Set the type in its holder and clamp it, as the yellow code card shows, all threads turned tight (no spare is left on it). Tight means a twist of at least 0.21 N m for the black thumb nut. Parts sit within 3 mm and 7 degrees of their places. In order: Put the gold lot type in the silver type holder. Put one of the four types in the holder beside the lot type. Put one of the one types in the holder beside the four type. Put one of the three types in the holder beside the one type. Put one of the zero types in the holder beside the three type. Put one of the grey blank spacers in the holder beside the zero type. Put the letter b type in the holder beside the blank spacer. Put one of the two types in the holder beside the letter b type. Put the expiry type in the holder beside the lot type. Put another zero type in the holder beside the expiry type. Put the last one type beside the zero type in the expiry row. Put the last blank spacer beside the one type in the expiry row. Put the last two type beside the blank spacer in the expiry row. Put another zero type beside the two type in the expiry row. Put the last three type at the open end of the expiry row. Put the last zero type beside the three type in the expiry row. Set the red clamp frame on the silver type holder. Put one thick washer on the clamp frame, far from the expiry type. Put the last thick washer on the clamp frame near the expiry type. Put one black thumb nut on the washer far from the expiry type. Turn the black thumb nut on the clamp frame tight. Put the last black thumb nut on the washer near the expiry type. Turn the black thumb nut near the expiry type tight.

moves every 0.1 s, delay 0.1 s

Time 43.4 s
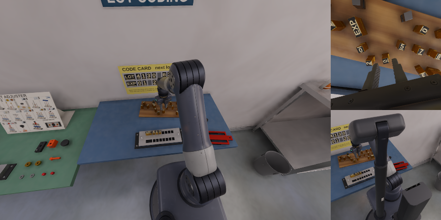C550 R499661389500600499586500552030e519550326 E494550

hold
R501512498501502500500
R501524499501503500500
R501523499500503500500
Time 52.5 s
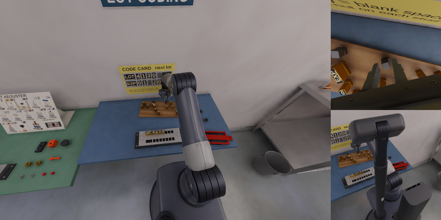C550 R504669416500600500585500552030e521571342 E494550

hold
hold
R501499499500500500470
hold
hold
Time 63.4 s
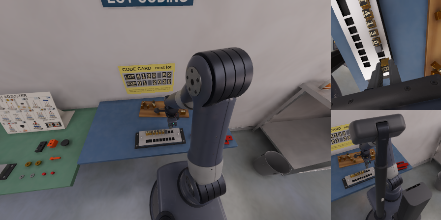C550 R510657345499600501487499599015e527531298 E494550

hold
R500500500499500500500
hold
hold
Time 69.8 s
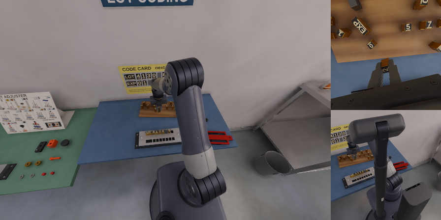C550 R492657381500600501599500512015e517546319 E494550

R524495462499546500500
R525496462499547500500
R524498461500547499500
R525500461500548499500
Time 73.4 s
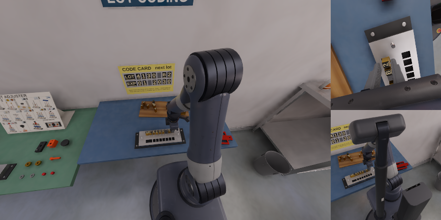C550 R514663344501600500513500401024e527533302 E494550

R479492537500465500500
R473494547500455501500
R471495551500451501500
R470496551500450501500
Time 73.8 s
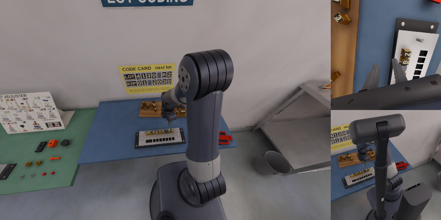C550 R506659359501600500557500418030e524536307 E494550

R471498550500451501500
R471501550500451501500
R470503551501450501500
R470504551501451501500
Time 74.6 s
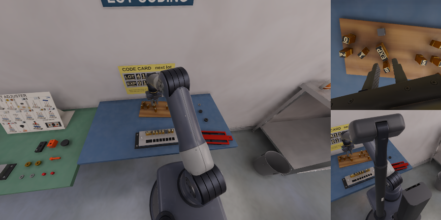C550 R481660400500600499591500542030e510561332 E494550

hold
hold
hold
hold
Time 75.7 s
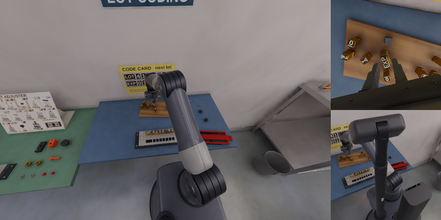C550 R479663404500600500585500553030e508565335 E494550

R501513499
R501506499
R501502499
hold
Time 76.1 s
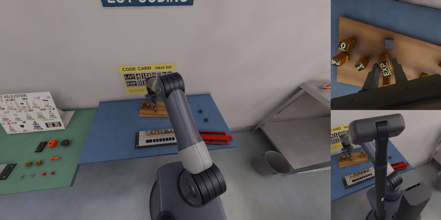C550 R479670404500600500584500554030e508568337 E494550

R501499499500500501470
hold
hold
hold
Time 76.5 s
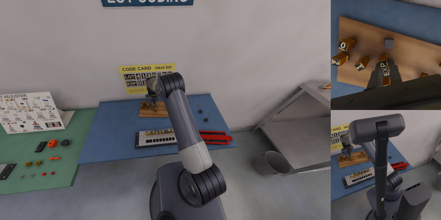C550 R479670403499600500584500554017e508568337 E494550

hold
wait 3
R501490499
R501479499
R500471499
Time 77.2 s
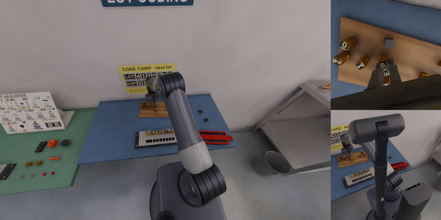C550 R479668403499600500584500554016e508568336 E494550

R500470496500502500500
R500477484500511500500
R500487470500522500500
R499491455500533500500
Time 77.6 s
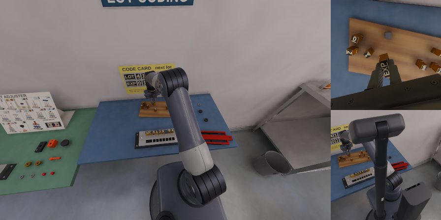C550 R479658399499600500590500543016e509561332 E494550

R499492445500541500500
R499493441499544499500
R499494440499545500500
R499496440499545500500
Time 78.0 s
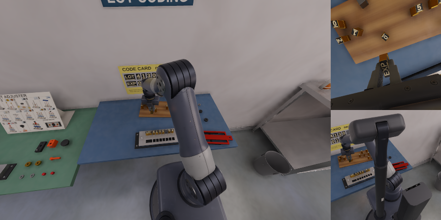C550 R478655376500600501599500484016e510547318 E494550

R499498438499546500500
R498500440499545500500
R498501441500545500500
R499503441500545500500
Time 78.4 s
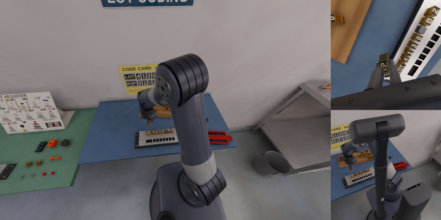C550 R477655350500600501567501426016e512537303 E494550

R499504444499542500500
R500503456499534500500
R500501472499522500500
R500500486499512500500
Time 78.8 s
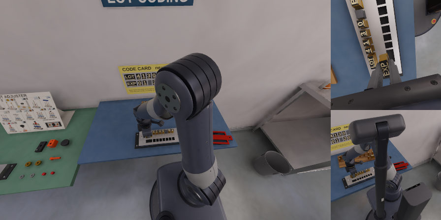C550 R477657329500600501518501402016e513532292 E494550

hold
hold
R501499500
R501501500
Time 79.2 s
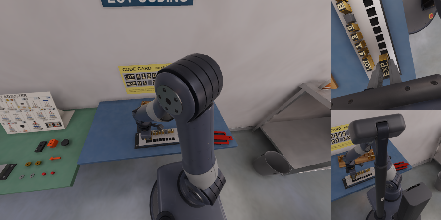C550 R476657326500600500511500401016e513532290 E494550

R501509499
R500518499501500499500
R500518500
R500513500
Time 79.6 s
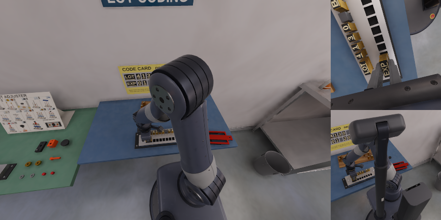C550 R476662326500600500511500401016e510534293 E494550

R501509500
R501507499
R501507500
R501508500
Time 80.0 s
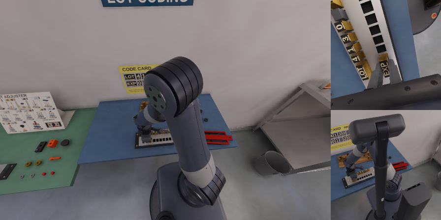C550 R476667326501600501511501401016e507536296 E494550

R501505500
hold
hold
R501500500500500500510
R501500500500500500508
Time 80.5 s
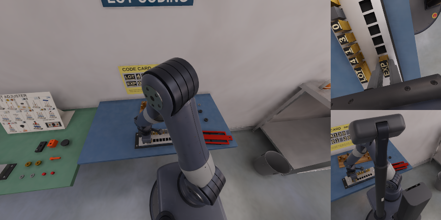C550 R476669326500600501511501401016e506537297 E494550

hold
hold
hold
hold
R501491499
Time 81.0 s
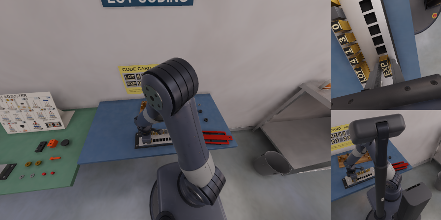C550 R476669326500600501511501401024e505537297 E494550

R501482500
R500479504
R499481510500501500503
R495487526500504500500
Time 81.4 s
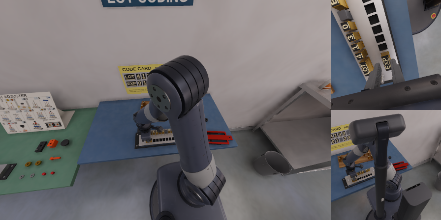C550 R476662328500600501511501401024e509535294 E494550

R491492543500506500500
R489495554499506500500
R489495559500507501500
R489496561500507501500
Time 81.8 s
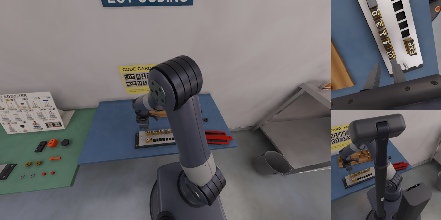C550 R472659343501600500504500400027e508538301 E494550

R488497561501507500500
R488499560501507500500
R488500559501507500500
R488502559500507500500
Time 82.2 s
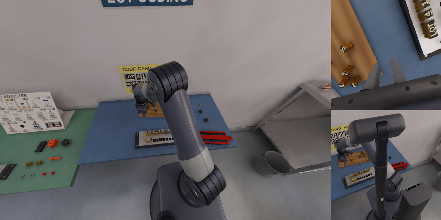C550 R466658373500600500492500400027e504548315 E494550

R488503560500507501500
R489504558501507501500
R489504555501507500500
R491504544501506500500
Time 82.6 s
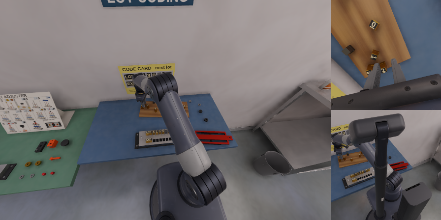C550 R460659399500600499481499402027e500565330 E494550

R494502529
R497499514501501501500
R500499504
hold
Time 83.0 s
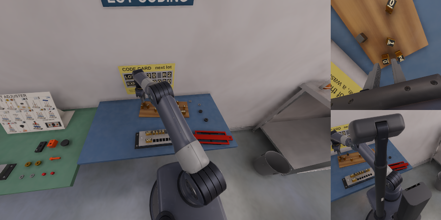C550 R458661409500600499477499403027e498580338 E494550

R501499499501500500500
hold
hold
R501512499500502500500
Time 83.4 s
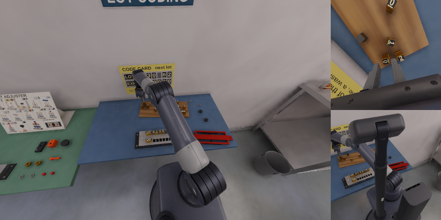C550 R458661410500600500477500403027e498579338 E494550

R500524499500504500500
R501523499
R501512500
R501506499
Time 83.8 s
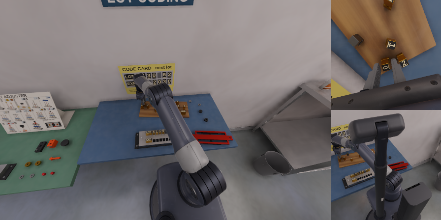C550 R458668409500600500473500404027e497583339 E494550

hold
hold
R501499499500500500473
hold
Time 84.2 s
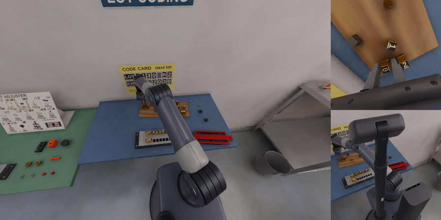C550 R458670410500600500473500404027e497584340 E494550

hold
hold
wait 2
R501489500
R501479500
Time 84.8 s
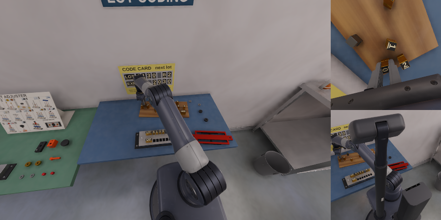C550 R458670410500600500473500404015e497584340 E494550

R501471499
R502471496
R506477484500498500500
R511487468500496500500
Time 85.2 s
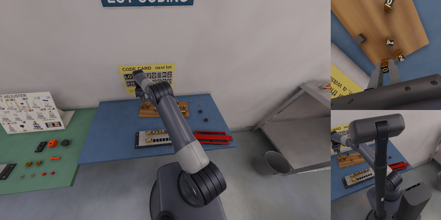C550 R458661409500600500473500404015e498579338 E494550

R516491451500493500500
R519492440500492500500
R521493435500492500500
R522495435499492500500
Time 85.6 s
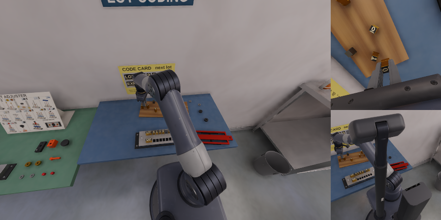C550 R464656390500600501482501402015e502558326 E494550

R522497436499491499500
R522498434499491499500
R521500434499492500500
R521502435499492500500
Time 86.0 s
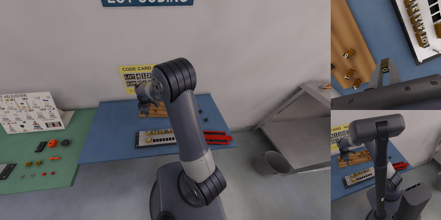C550 R473654363500600501495501400015e509541309 E494550

R522504436499492499500
R520505440499492499500
R516504452499493500500
R511502469500496500500
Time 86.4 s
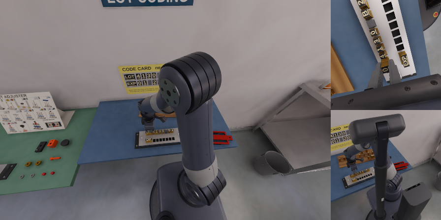C550 R482656336501600501508501400015e515533294 E494550

R506501484
hold
R501499500499500500500
hold
